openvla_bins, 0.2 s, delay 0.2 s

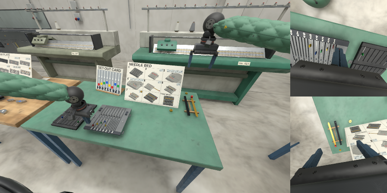R 331 -187 614, 0 80 60, -98 -12 16, 110. L -357 156 630, -1 79 62, -98 -13 15, 1. Base. Head 12 37. Camera 590, 0 -80 -60

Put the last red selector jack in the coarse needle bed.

129 128 128 128 128 128 255 159 131 125 131 128 127 0 128 128 128 128 128
